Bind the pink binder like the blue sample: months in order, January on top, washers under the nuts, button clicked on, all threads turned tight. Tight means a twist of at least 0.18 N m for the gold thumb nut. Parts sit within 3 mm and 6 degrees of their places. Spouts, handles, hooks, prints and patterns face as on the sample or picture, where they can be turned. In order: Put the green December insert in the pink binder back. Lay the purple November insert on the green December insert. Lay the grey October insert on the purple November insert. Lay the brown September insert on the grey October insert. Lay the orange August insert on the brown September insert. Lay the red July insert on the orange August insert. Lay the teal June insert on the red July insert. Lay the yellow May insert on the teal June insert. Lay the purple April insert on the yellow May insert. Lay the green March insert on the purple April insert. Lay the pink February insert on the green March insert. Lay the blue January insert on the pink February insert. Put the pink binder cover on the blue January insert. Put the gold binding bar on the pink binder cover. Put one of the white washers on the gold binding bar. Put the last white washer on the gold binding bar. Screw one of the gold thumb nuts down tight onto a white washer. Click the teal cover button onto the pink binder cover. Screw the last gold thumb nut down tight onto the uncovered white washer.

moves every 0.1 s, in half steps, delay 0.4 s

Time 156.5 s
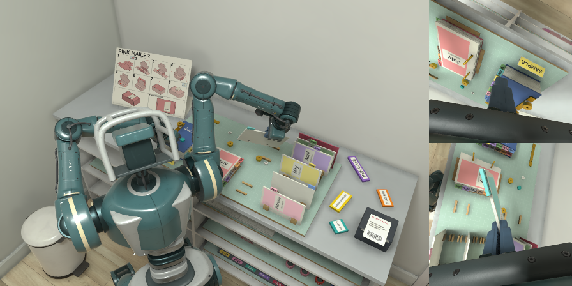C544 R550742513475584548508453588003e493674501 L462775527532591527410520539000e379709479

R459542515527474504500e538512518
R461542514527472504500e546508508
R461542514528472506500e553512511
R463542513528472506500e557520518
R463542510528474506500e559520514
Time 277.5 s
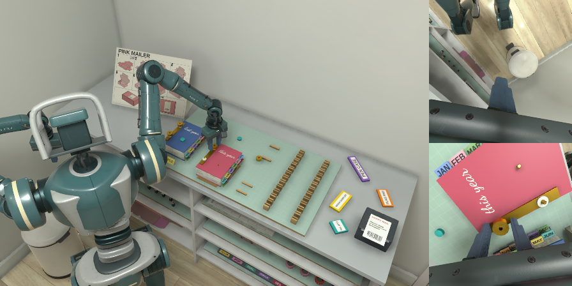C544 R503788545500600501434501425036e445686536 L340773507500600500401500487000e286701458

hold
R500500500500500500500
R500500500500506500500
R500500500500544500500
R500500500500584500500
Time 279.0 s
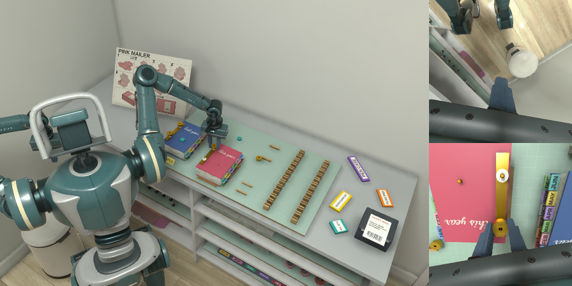C544 R503788545500600501412500548025e434701548 L340773507500600500401500487000e286701458

R502500499500608500500
R502500499502608499500e492526510
R502500499502608499500
R502500499502608499500
R502500499502608499500
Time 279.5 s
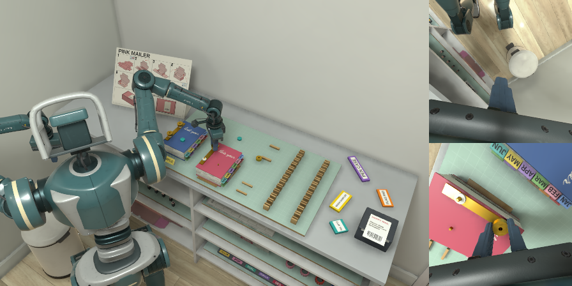C544 R503788545501600501491500600025e431711553 L340773507500600500401500486000e286701458

R502500499502608499500
R502500499502608499500e497522507
R502500499502608499500
R502500499502610499500
R502500499502608499500
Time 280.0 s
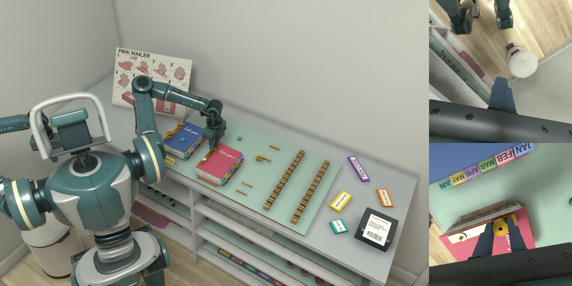C544 R503788545501600500577499563025e429719556 L340773507500600500401500487000e286701458

R502500499502608499500e498518504
R502500499502608499500
R502500499500608500500
R502500499500608500500
R500500500500610500500
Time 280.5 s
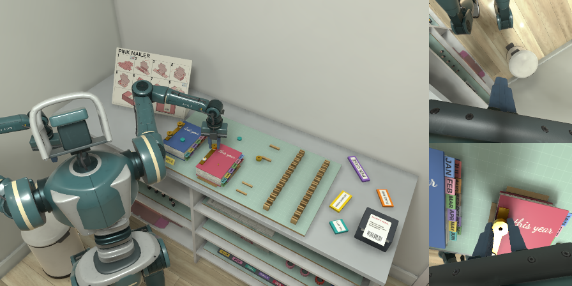C544 R503788545501600500596499471025e429725557 L340773507500600500401500487000e286701458

R499500498500602500500e501512502
R499500498500564500500
R500500500500524500500
hold
hold
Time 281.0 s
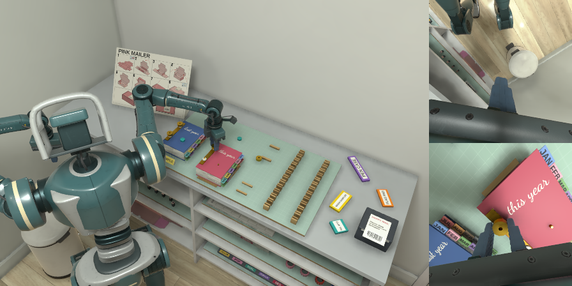C544 R503788545501600500529500404025e428730558 L340773507500600500401500487000e286701458

R500500500502500499511
hold
hold
R500500500
R500500500500492500500
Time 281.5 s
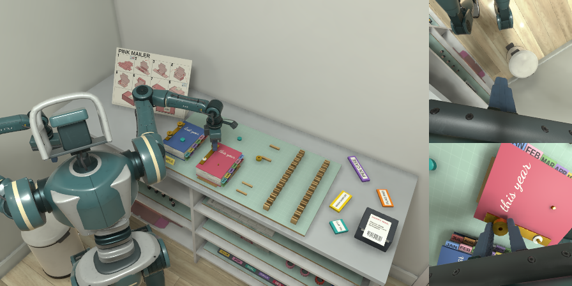C544 R503788545501600500510500401025e428730558 L340773507500600500401500487000e286701458

R500500500500456500500
R500500500498416501500
R500500500498396501500
R500500500500394500500e502478496
R500500500500392500500
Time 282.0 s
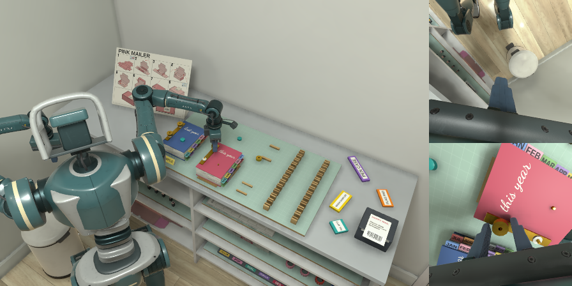C544 R503788545501600501516501401036e428730558 L340773507500600500401500487000e286701458

R500500500500392500500
R500500500499392498500e500476493
R500500500502392499500
R500500500500392500500
R500500500500392500500
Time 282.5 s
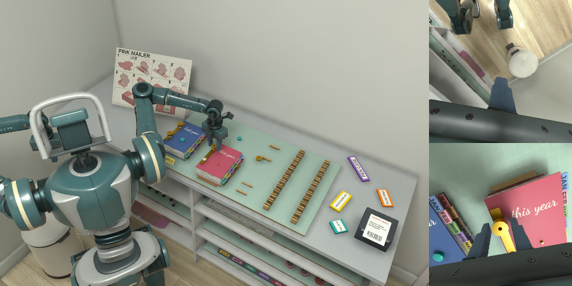C544 R503788545500600501589500454036e429725557 L340773507500600500401500487000e286701458

R500500500499392498500
R499500498500392500500e502470492
R500500500500392500500
R500500500500392500500
R500500500499392498500e507470488
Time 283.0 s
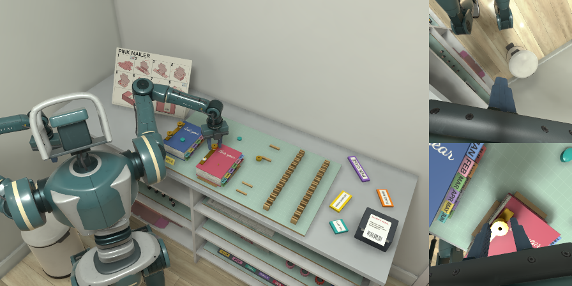C544 R503788545501600501588499548036e429719556 L340773507500600500401500487000e286701458

R500500500500392500500
R500500500500392500500
R500500500500392500500e509468485
R500500500499392498500
R500500500500392500500e512464482
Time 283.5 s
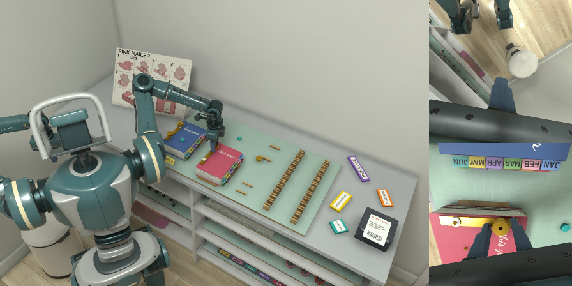C544 R503788545501600501508499600036e431710553 L340773507500600500401500487000e286701458

R498500501500392500500
R500500500500392500500e516460477
R500500500499392498500
R500500500500400500500
R500500500500436500500
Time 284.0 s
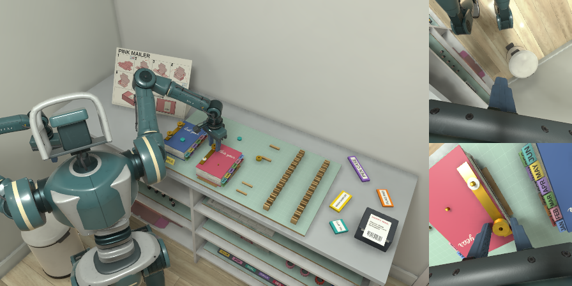C544 R503788545500600501422499562036e434702548 L340773507500600500401500487000e286701458

hold
R500500500500496500500
R500498500500500500464
hold
hold
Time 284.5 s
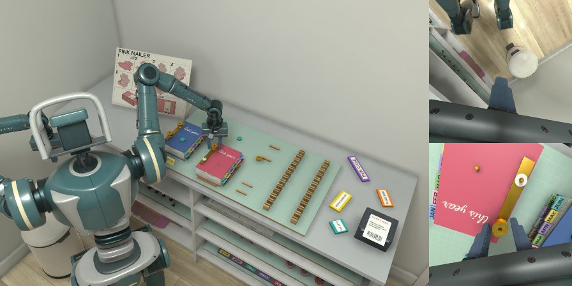C544 R503788545500600501401500490036e438695544 L340773507500600500401500487000e286701458

hold
R500500500500508500500
R500500500500544500500e493512507
R500500500500584500500
R500500500500604500500
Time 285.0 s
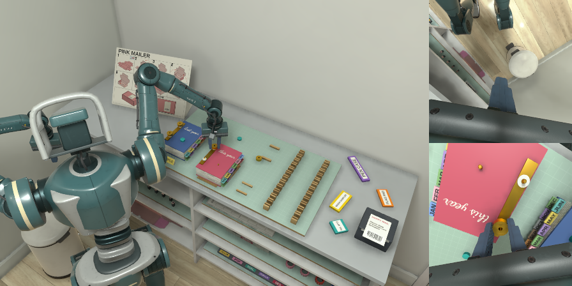C544 R503788545500600501401500489025e438695544 L340773507500600500401500487000e286701458

R500500500500608500500e484536523
R500502500500608500500
R500502500500608500500
R500502500500608500500e489534517
R500500500500608500500
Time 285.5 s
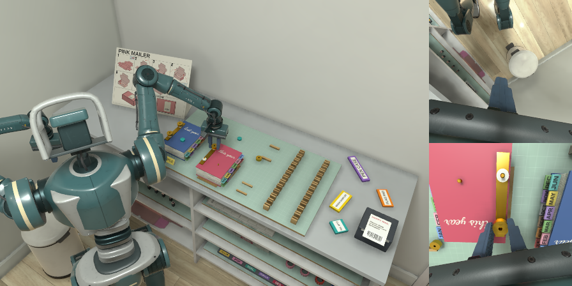C544 R503788545500600501412500547025e434702549 L340773507500600500401500487000e286701458

R500502500500608500500
R500502500501608502500
R500500500501608502500e495526511
R500500500500608500500
R500502500500610500500
